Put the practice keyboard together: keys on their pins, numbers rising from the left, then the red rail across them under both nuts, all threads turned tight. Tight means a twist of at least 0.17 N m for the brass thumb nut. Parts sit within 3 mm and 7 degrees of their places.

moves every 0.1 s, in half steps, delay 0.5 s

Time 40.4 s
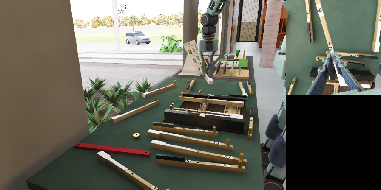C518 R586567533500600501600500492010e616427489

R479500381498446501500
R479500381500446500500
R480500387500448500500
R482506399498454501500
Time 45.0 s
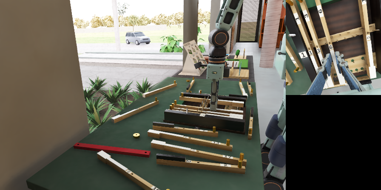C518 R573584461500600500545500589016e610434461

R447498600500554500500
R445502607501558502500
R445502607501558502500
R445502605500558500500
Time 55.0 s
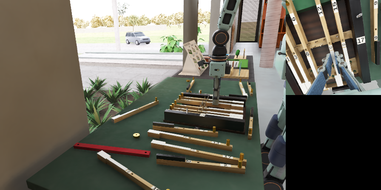C518 R581585478500600500545500590020e609432473

R493442491500490500500
R487432483500476500500
R476442474500460500500
R465462464500444500500
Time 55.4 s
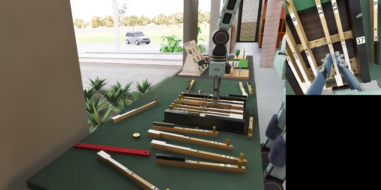C518 R581585478500600500545500589016e609432473

R456484454500428500500
R452496447500420500500
R451500445500418500500
R452500447500418500500
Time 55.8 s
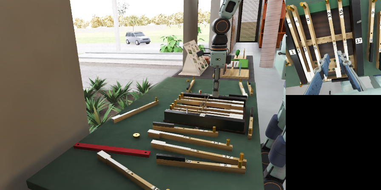C518 R579572476500600500533500595029e619425471

R450500448500418500500
R449502446501416502500
R451502445499418502500
R451504445498418501500
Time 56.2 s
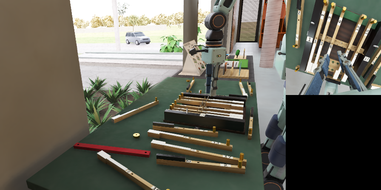C518 R568569464500600500470500595029e617426470

R449510446500416500500
R449516446501416502500
R451520445499416502500
R452526447499418502500e458550491
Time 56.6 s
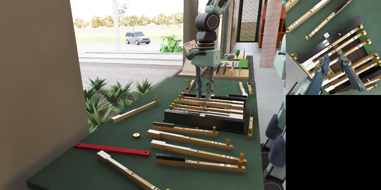C518 R557569452500600500419500559029e610432470

R450534448501418502500
R451536445501416502500
R452532447501418502500
R453528451499422502500
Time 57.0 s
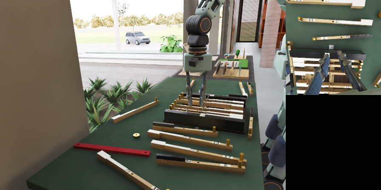C518 R547572442501600500400501507029e603438471

R461524457498434501500
R470518469500450500500
R481510478501466502500
R488506487499480502500
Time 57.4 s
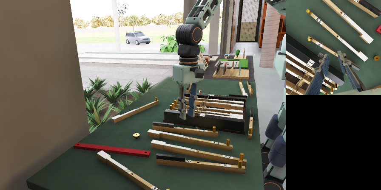C518 R535580429501600501420501440029e591455468

R496502493499492502500
hold
R500500500
hold
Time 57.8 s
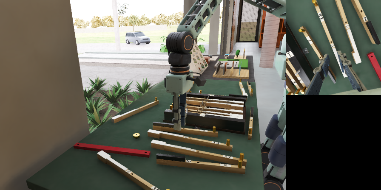C518 R528584421501600501450501413029e586465466

hold
R501506502500498500500
R501516502
R501528502
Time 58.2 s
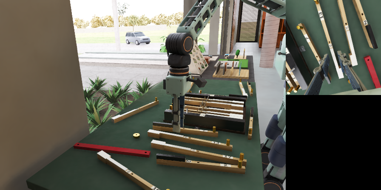C518 R527584420500600500453500412029e586466466

R499534502500498500500
R501530502
R501520502
R500510500
hold
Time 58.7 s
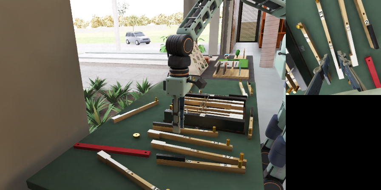C518 R527587421500600500454500411029e585468466

R500500500
R500498500500500500471
hold
hold
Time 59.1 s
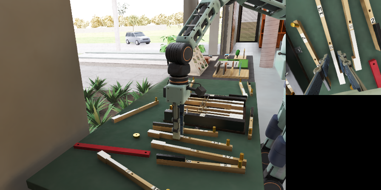C518 R527592421500600500455500411029e584470465

hold
hold
hold
hold
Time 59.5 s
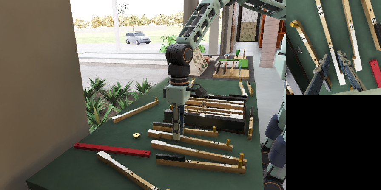C518 R527592421500600500455500411026e584471465

hold
R500488500
R501470502
R503442503500506500500
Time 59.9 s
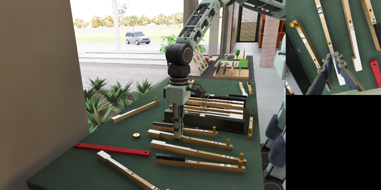C518 R527592421500600500455500411011e584471465

R509422508499512498500
R518416518499526498500
R527422530499544498500
R537444542499560498500
R545466548499572498500
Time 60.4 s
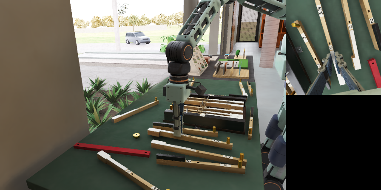C518 R527588422500600500454500411011e585466466

R548486553499578498500
R549496555501582498500
R549500555501582498500
R549500555499582498500
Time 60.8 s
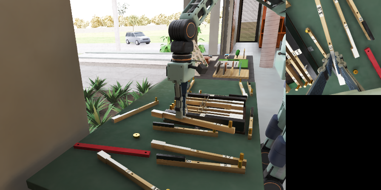C518 R532570426500600499433499426011e593451471

R551500556500584500500
R551500556499582498500
R551500554499582498500
R549500555499582498500
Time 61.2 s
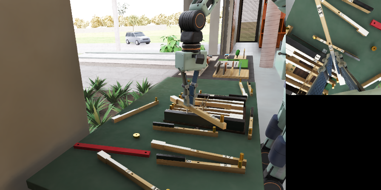C518 R542568438500600500403500477011e602439472

R551500554499582498500e533474491
R551500554501582498500e533476491
R549500555502584499500e530478498
R549500557500584500500e529480500
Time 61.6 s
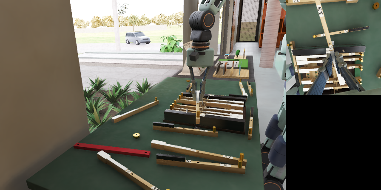C518 R553568449499600499405500533011e608433473

R551500556499582498500
R551500554499580498500
R543500550500574500500
R539504543500564500500
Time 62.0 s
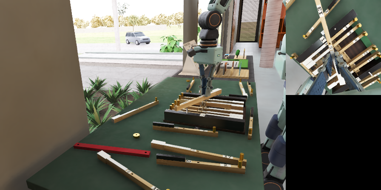C518 R565568462500600500450500587011e617426472

R530514533499550498500
R521526523501534498500
R510528514502518499500
R504524505
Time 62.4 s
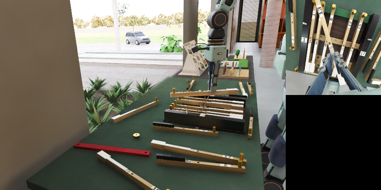C518 R576568474500600500511500599011e623422473

R502514501
R500504500500500500500
hold
hold
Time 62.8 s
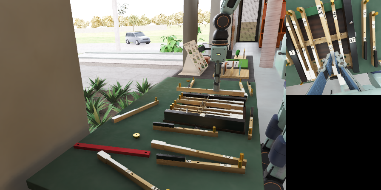C518 R582571481500600500544500590011e621423474

R500500500
R500504500499500498500
R499508498
R499510498498500499500
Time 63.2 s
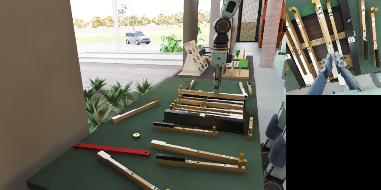C518 R582574481500600500545500589011e619424474

R500510500
R500510500500500500500
R500510500
R500510500
R500512500
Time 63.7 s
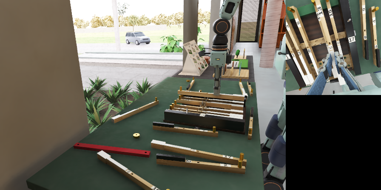C518 R582575481501600500545500589011e618425474

R500512500
R500510500
R500510500
R500510500
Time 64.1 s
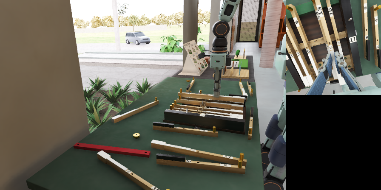C518 R583578481502600500545500589011e616427475

R500510500
R500510500500502500500
R500510500
R500510500500500500500
